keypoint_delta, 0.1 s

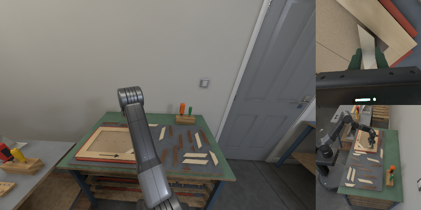R -180 653 703, 0 100 0, 75 0 66, 30. Base. Camera 1517, 0 47 88, 100 0 0

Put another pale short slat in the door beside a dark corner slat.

R500504501523500519478500480 B500500500
